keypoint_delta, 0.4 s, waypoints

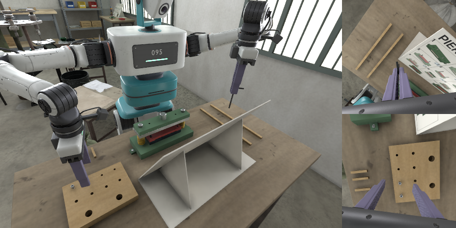R -248 467 340, -1 100 0, 33 0 -94, 76. L 256 300 601, 0 100 -1, -14 -1 -99, 4. Base. Camera 539, 2 58 82, 100 -4 0

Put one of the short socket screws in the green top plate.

R497512496491500495513500505 L499500500502500504501500495 B500500500
